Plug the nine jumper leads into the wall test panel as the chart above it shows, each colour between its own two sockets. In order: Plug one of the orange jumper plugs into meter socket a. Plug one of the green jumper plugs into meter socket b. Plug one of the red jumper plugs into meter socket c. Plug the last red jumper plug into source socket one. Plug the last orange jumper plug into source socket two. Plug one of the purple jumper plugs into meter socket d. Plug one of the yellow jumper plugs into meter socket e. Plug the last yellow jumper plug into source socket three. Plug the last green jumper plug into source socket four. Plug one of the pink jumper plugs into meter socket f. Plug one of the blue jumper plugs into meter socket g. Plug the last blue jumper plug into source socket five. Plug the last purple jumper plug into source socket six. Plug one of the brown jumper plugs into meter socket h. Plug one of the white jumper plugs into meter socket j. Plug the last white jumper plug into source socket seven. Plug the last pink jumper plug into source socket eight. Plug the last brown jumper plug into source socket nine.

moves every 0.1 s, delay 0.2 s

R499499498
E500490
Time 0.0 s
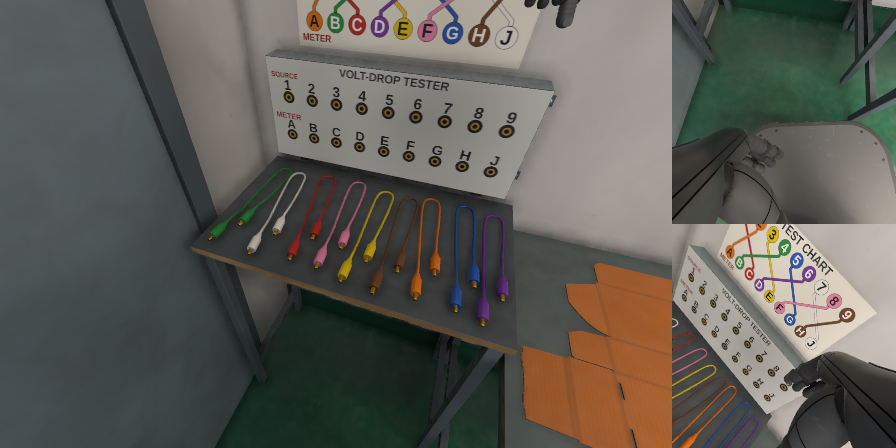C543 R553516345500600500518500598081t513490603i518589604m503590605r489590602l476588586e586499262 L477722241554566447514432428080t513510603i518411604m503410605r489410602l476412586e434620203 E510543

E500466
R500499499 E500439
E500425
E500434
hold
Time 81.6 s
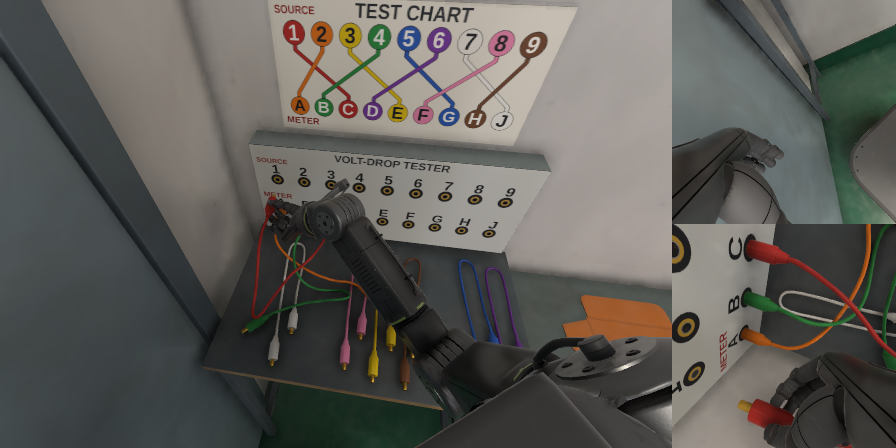C547 R464621374422496563493600499013t513527604i520553605m504554605r492536547l482535543e538622288 L441696220509594467537466414080t513510603i518411604m503410605r489410602l476412586e468606157 E474547

R498508523498505501500
R500505513
hold
hold
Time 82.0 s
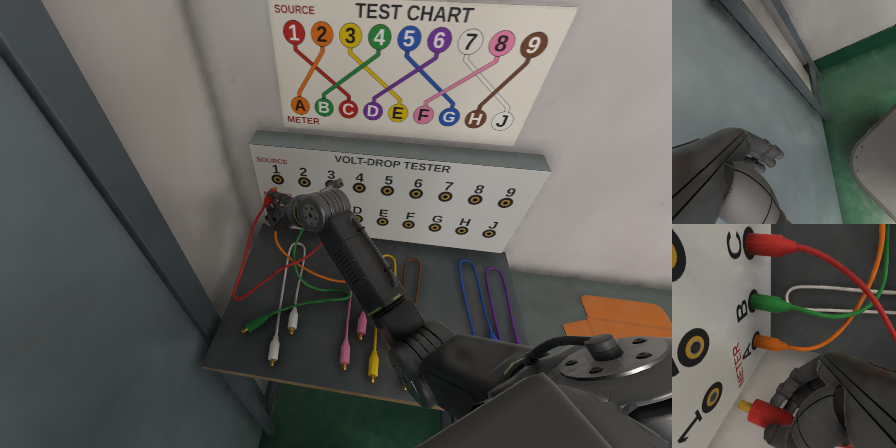C547 R462623382429496570490599496013t513527604i520553605m504554605r492536547l482535543e532620291 L441696220509594466537466414080t513510603i518411604m503410605r489410602l476412586e468606156 E474547

hold
hold
hold
R501500501501497501500
R502500503502494502500
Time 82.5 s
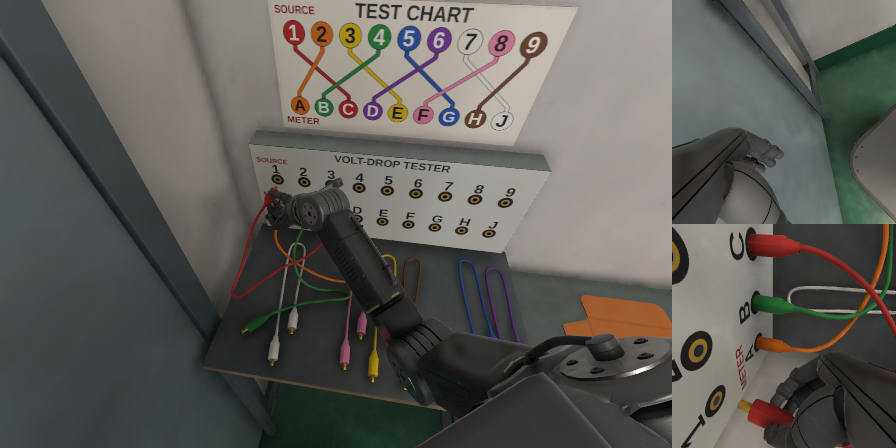C547 R462623383429496570490599496013t513527604i520553605m504554605r492536547l482535543e532620291 L440696220509594467537466414080t513510603i518411604m503410605r489410602l476412586e468606156 E474547

R502500505503492503500
R503500506503491504500
R503499506504491504500
R503500505503492504500
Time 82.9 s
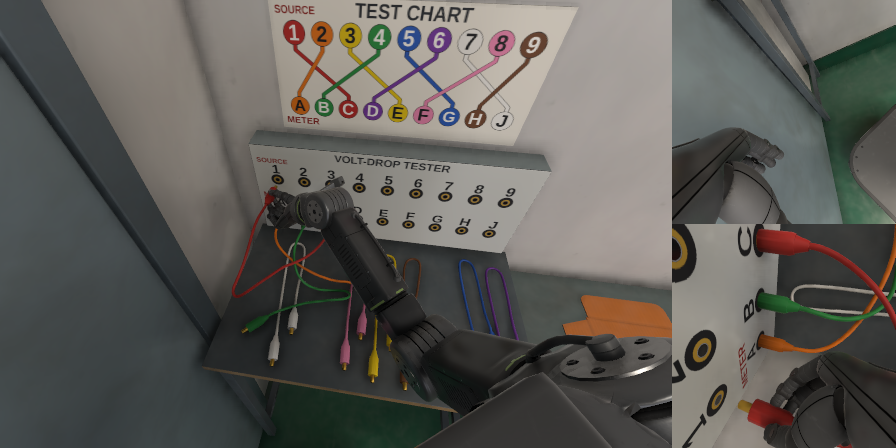C547 R462624384424493565488599497013t513527604i520553605m504554605r492536547l482535543e534619293 L440696220509594467537466414080t513510603i518411604m503410605r489410602l476412586e468606156 E474547

R502499503e509497507
hold
R501499500
hold
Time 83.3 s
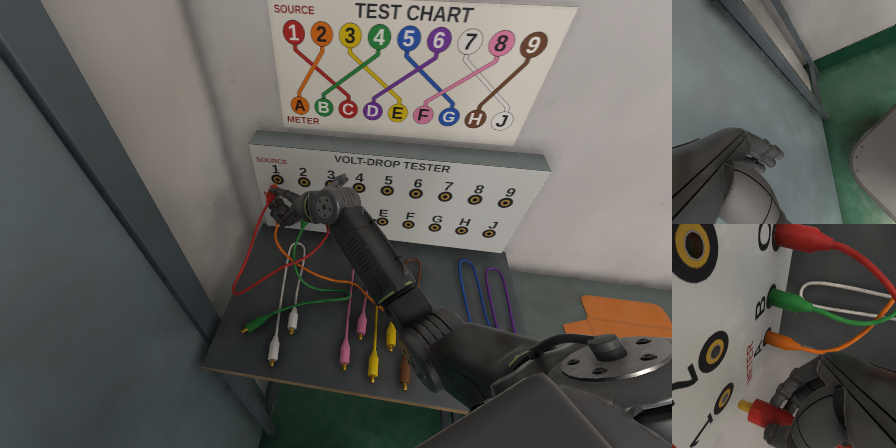C547 R463624385420489559485599499013t513527604i520553605m504554605r492536547l482535543e537618295 L440695220509594467537466414080t513510603i518411604m503410605r489410602l476412586e468606156 E474547

hold
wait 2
Ri497488496m500486494
R501499499
hold
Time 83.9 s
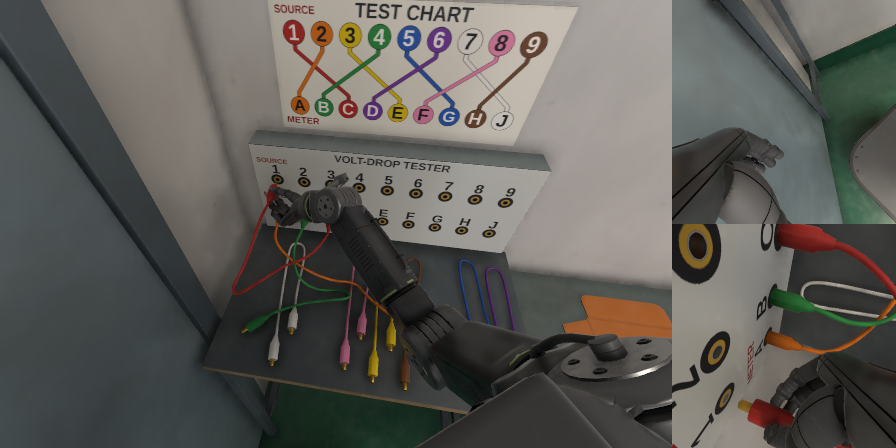C547 R463624385420489559485599499013t513527604i520553605m504554605r492536547l482535543e537618296 L440695220509594466537466414080t513510603i518411604m503410605r489410602l476412586e468606156 E474547

hold
hold
hold
R502499502503502500500
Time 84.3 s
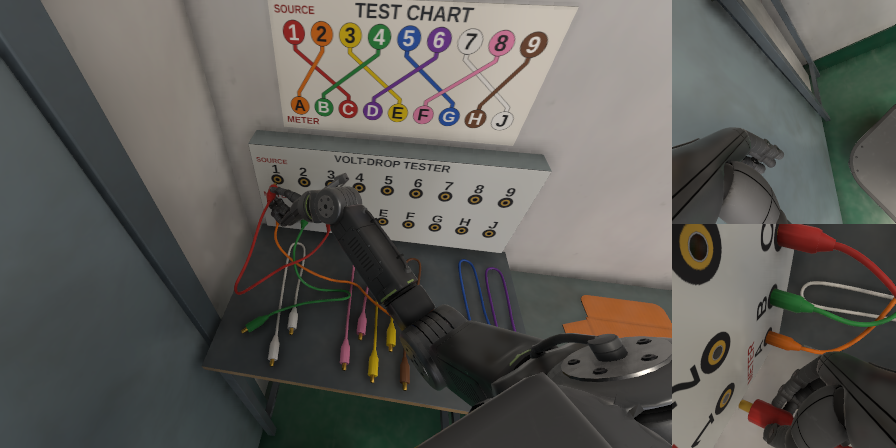C547 R463624385420489559485599499013t513527604i518553605m504553605r492536547l482535543e537618296 L440695220509594466537466414080t513510603i518411604m503410605r489410602l476412586e468606156 E474547

R502499505504504500500
R502499507504504499500
R502499507
R502499507
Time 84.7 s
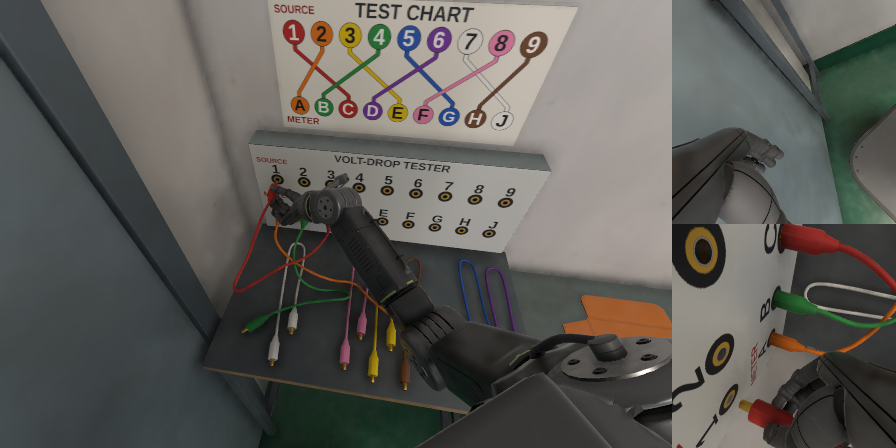C547 R463624387422487561485599502013t513527604i518553605m504553605r492536547l482535543e537618295 L440695220509594467537466414080t513510603i518411604m503410605r489410602l476412586e468606156 E474547

R502499506
R502499507
R502499506t502524490i500488496
R501499505
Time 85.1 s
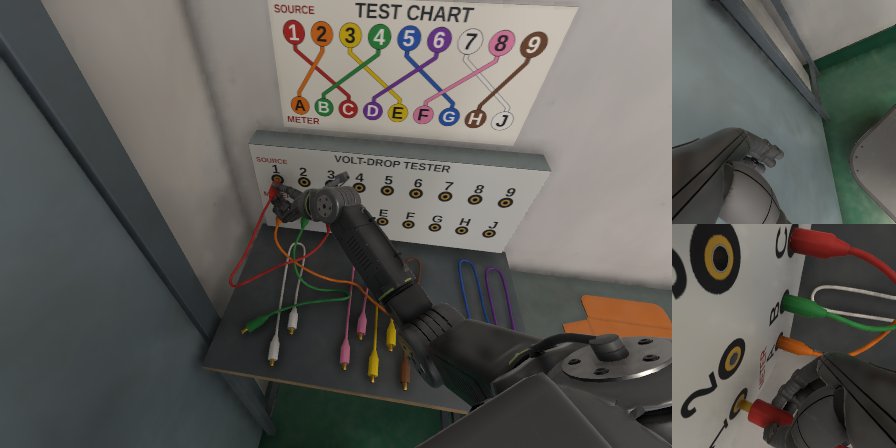C547 R464624389422487562486599503013t513527604i518553605m504553605r492536547l482535543e536617297 L440695220509594466537466414080t513510603i518411604m503410605r489410602l476412586e468606156 E474547

hold
hold
hold
hold
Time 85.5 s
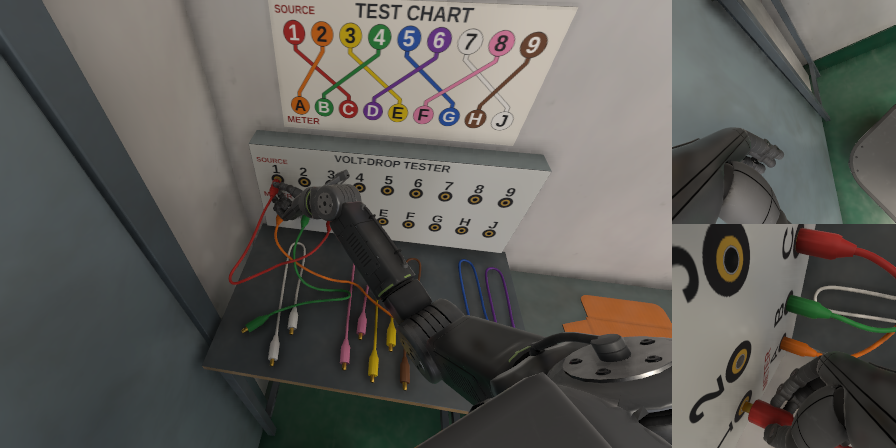C547 R464624390422487562486599503013t512527604i520552605m504553605r492536547l482535543e536617298 L441695220509594467537466414080t513510603i518411604m503410605r489410602l476412586e468606157 E474547

R501498505
R501498509t504533482i497483493m500482490
R502498512t505535480i497482492
R502498514t505535480m500481489
R502499514
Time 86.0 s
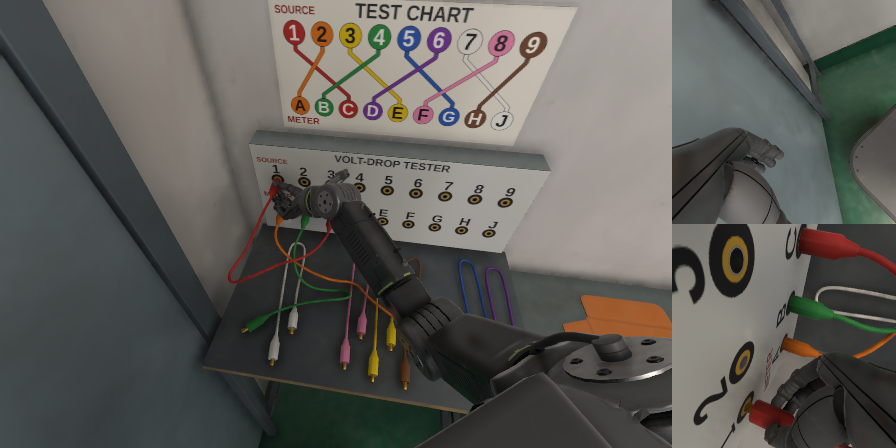C547 R464623392422487562486599503012t511528604i517552605m504553605r492536547l482535543e536616299 L441695220509594467537466414080t513510603i518411604m503410605r489410602l476412586e468606157 E474547

R502498516
R503498517
R503497517t509535480m500481491
hold
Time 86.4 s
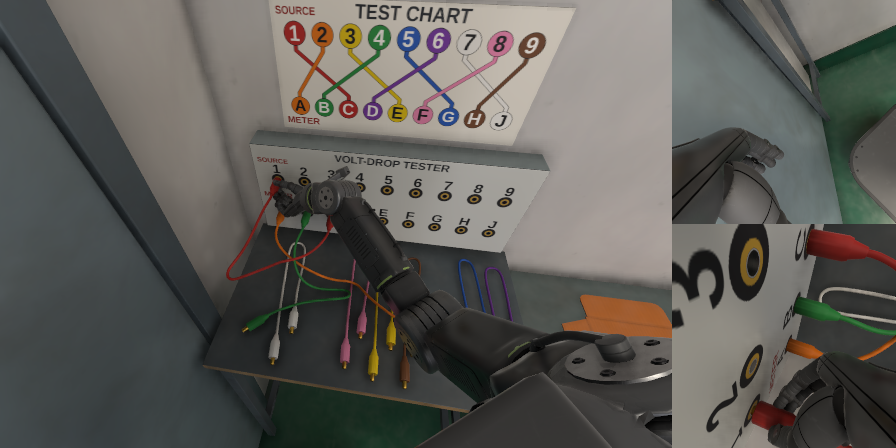C547 R464624395422487561486599503012t509528603i516553604m505554605r492536547l482535543e535614302 L441696221509594467537466414080t513510603i518411604m503410605r489410602l476412586e468606158 E474547

R502498512
R501498507
R501498502
R500499498
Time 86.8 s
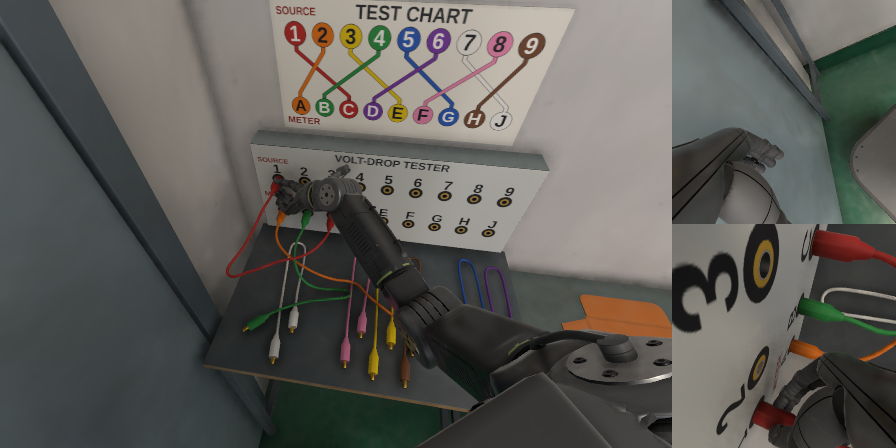C547 R464624396422488561486599502012t508528603i516552604m507554605r492536547l482535543e535614303 L441696221509594467537466414080t513510603i518411604m503410605r489410602l476412586e468606158 E474547

R500499495
R500499495
hold
hold
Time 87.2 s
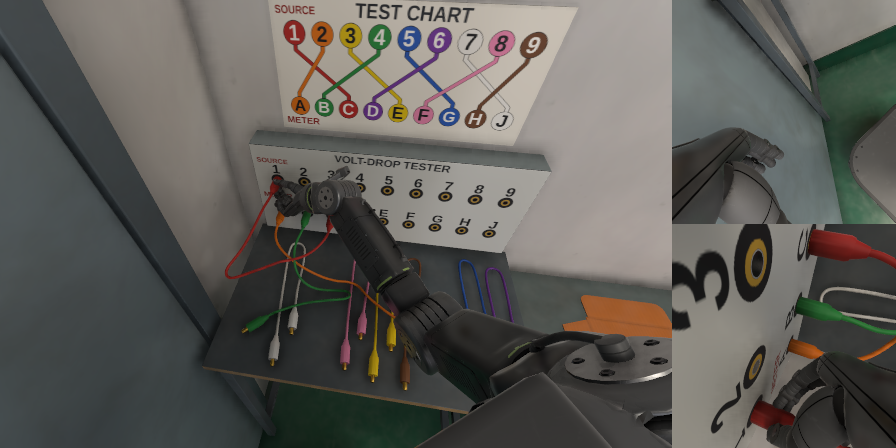C547 R464624393422487562486599503013t511528604i517552604m508554605r492536547l482535543e535615299 L441696220509594466537466414080t513510603i518411604m503410605r489410602l476412586e468606156 E474547

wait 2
Rt502520492i500491497m497490496
Rt499500500i499500500m500499500
Rt500499500i500501500m500501500
Rt500499500i499501500m501501500
Rt500499499i500502499m501501499
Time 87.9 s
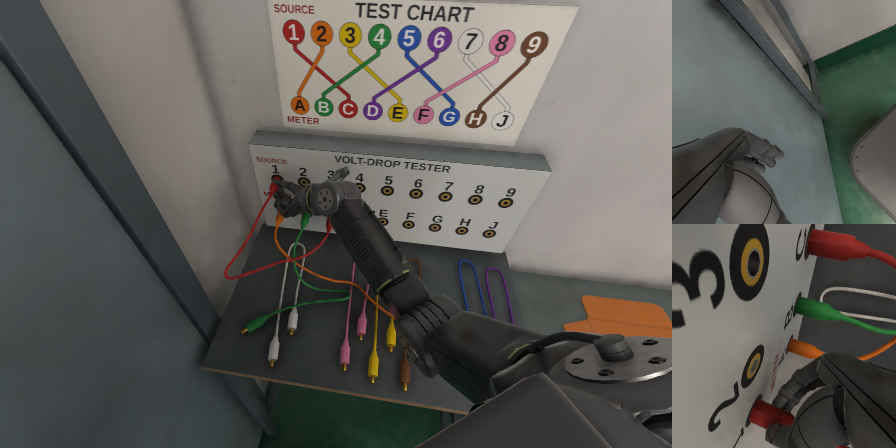C547 R464624392423487562486599503015t511526604i517553605m508555606r492536547l482535543e535616298 L441695220509594466537466414080t513510603i518411604m503410605r489410602l476412586e468606156 E474547

Rt500498500i499502500m501502499
R500499498t501492500i500507500m500504499r500500502l500499503
Rt501493501i501505501m499503500r500499503
Rr500498506l500499505
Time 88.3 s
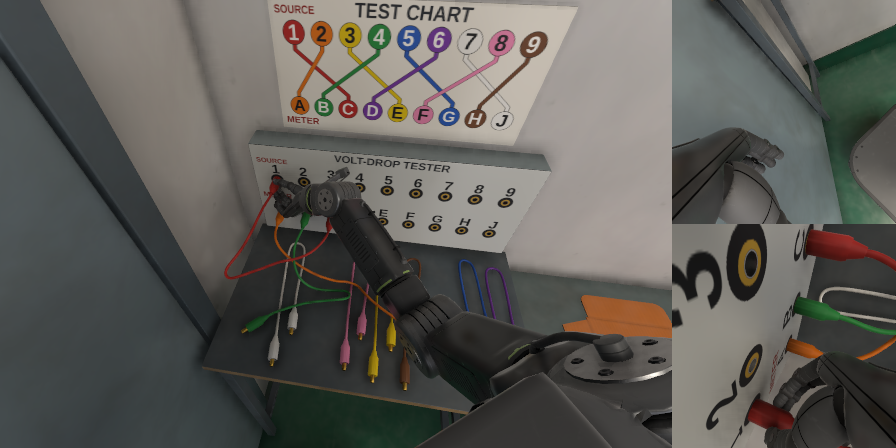C547 R464623392422487562486599503020t511525604i518556604m508558605r492536547l482535543e535616299 L441695220509594467537466414080t513510603i518411604m503410605r489410602l476412586e468606156 E474547

Rm499500500r500500504
R504498497t501500500i501500500m499499500r500500502
R510495494i501500500m498499500r500500502l500500501
R517485490l500500501
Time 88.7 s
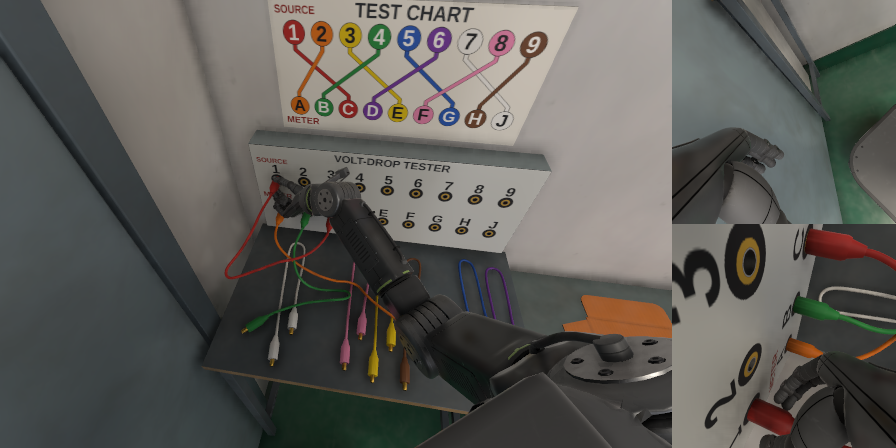C547 R464623392422487562486599503030t512518605i519560605m507561606r492535552l482534548e535616299 L440695220509594466537466414080t513510603i518411604m503410605r489410602l476412586e468606156 E474547

R522470487e520504496
R523455487504496498500r500500502e525499503
R520444489511490493500l501500501e528492513
R516438491519483487500e530484522
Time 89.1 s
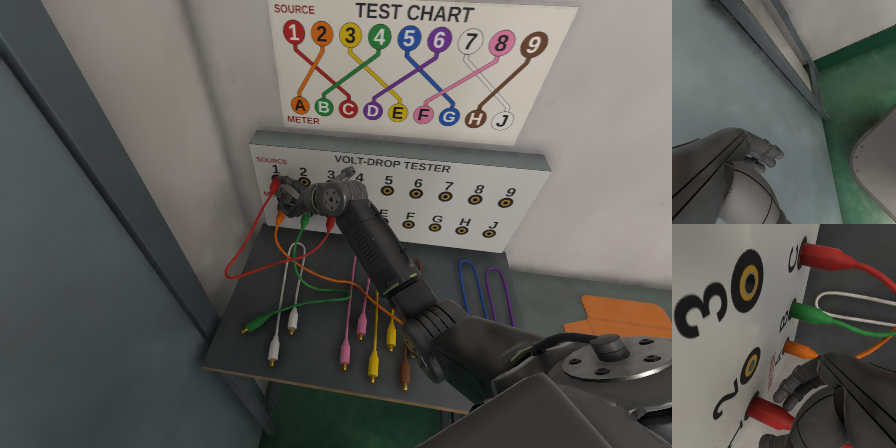C547 R469619389422488562486599503032t512519604i520560605m505566607r492534554l481534549e541617297 L441695220509594466537466414080t513510603i518411604m503410605r489410602l476412586e468606156 E474547

R513435493525477483500e531476529
R510432494528473480500l500499501e530468534
R509428494530471479500
R507426493531470479500e528454540
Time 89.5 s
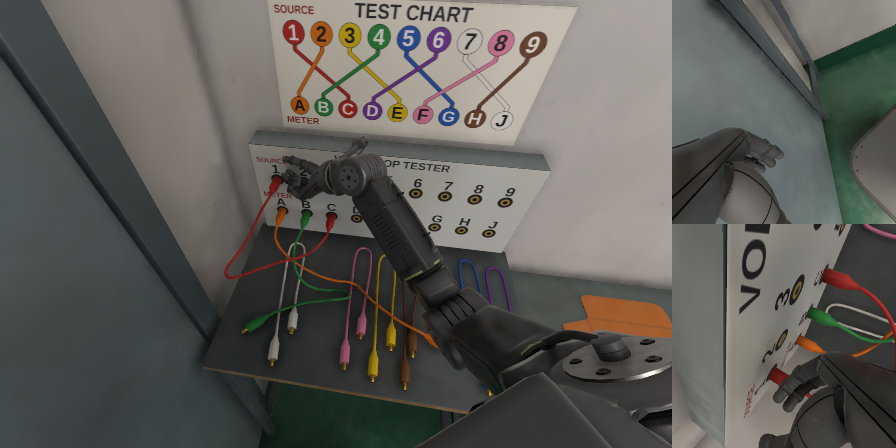C547 R473601387412488546497598520029t513519604i520560605m505560606r492534556l482534550e549611305 L440695220509594467537466414080t513510603i518411604m503410605r489410602l476412586e467606156 E474547

R505427491531470480500e529447539
R503432488531470480500e530443536
R502440484531470480500e528442531
R500450481531470480500e525446524
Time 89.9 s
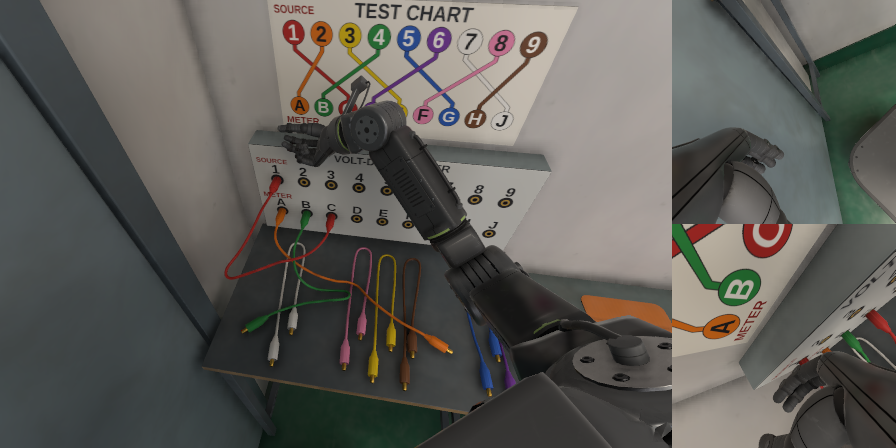C547 R474579384401499514507586551029t513519604i520560605m505560606r492534556l482533550e558596317 L440695220509594466537466414080t513510603i518411604m503410605r489410602l476412586e467606156 E474547

R498459476531470480500e522449519
R495469472531469481500e519454514
R493479467530469481500e515461510
R490490463530468480500e511466508
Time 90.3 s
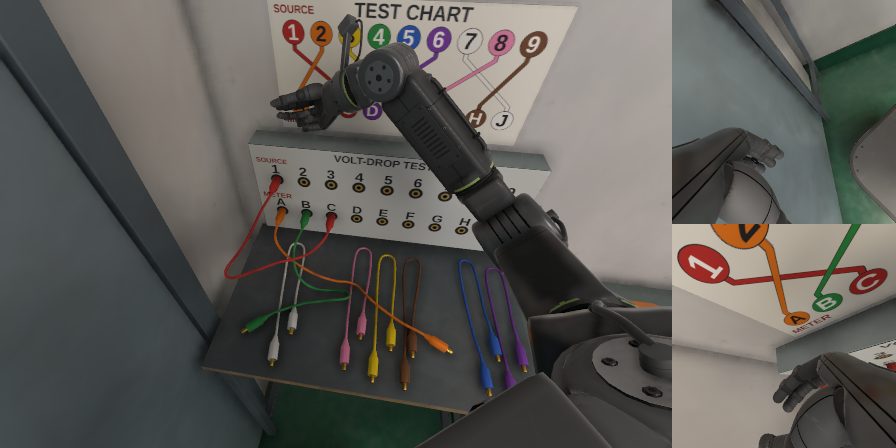C547 R474565377403521486503563577029t513519604i520560605m505560606r492534556l482533550e565580323 L440695220509594466537466414080t513510603i518411604m503410605r489410602l476412586e467606156 E474547

R487500458529468480500e507473506
R485509454529467480500e502480505
R483519450528467480500e501482504
R481528446526466480500e499489503
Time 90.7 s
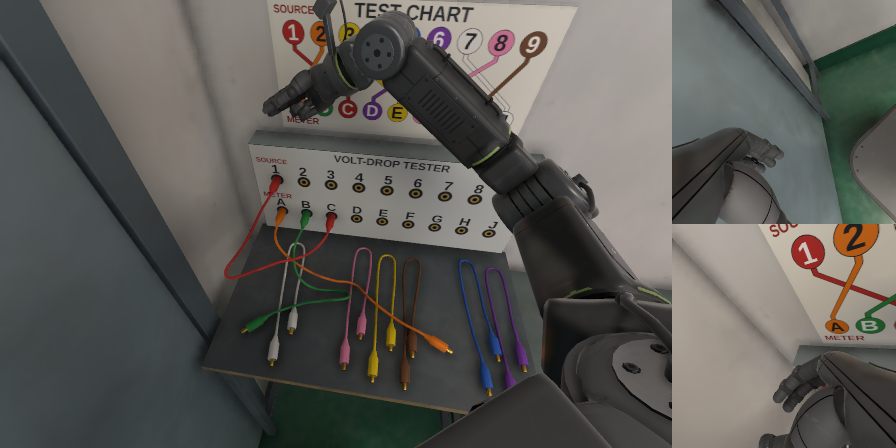C547 R471563366418547467485537592029t513519604i520560605m505560606r492534556l482533550e567571326 L440695220509594466537466414080t513510603i518411604m503410605r489410602l476412586e467606156 E474547

R479536442525465480500e493492504
R480542440524464480500e490492505
R482546440523464480500e487495505
R486547441522463481500e486493505
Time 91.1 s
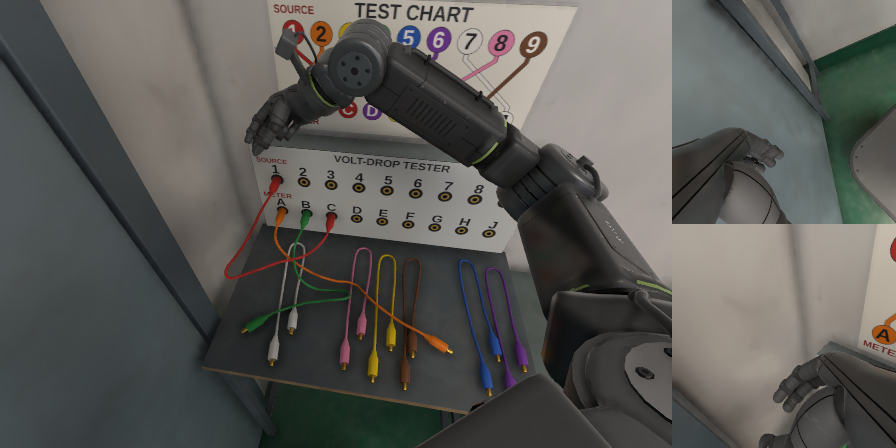C547 R466572349445573460458517589029t513519604i520560605m505560606r492534556l482533550e566568327 L440695220509594466537466414080t513510603i518411604m503410605r489410602l476412586e467606156 E474547

R490547443520462481500e483492506
R494547446518461481500e481487507
R498547448517461480500e479488507
R503546451515460481500e478487506
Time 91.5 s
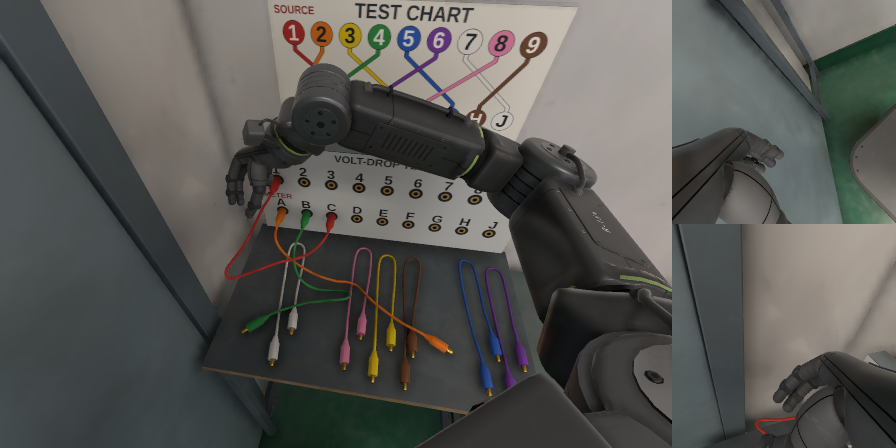C547 R463588332477590464429510569029t513519604i520560605m505560606r492534556l482533550e562566329 L440696220509594466537466414080t513510603i518411604m503410605r489410602l476412586e467606156 E474547

R507546453513459481500e478487506
R512546456511458481500e476488505
R516546458509458482500e475489504
R521545461506457482500e478496503
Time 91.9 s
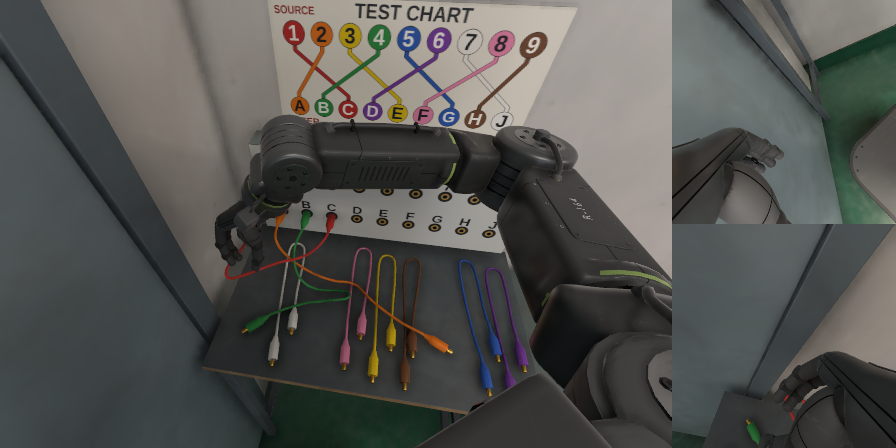C547 R465603317510597477409518536029t513519604i520560605m505560606r492534556l482533550e555562331 L440696220509594466537466414080t513510603i518411604m503410605r489410602l476412586e468606156 E474547

R525545463503457483500e478496502
R529545466501456484500e482497502
R533544469498456484500
R535543474496456485500e483504500
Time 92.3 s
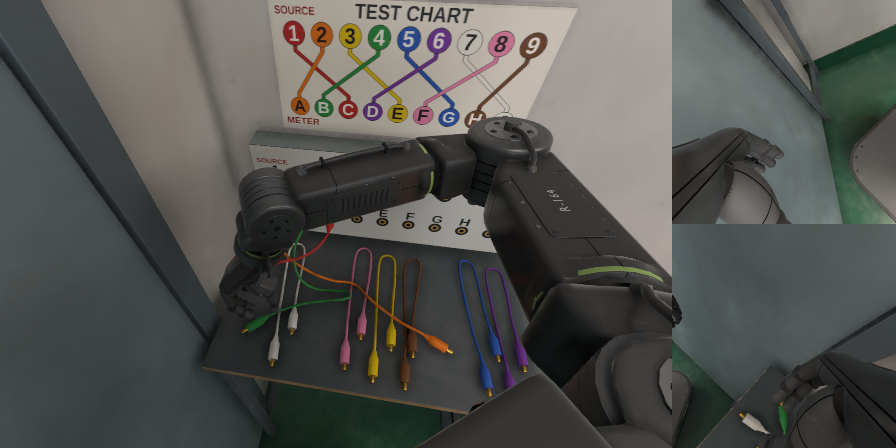C547 R472617306535593494406535495029t513519604i520560605m505560606r492534556l482533550e549561331 L440696220509594466537466414080t513510603i518411604m503410605r489410602l476412586e468606156 E474547

R536542479493456486500e484503500
R535541485490456487500e484507499
R533539492487456489500e483505499
R532537499484457490500e487508499
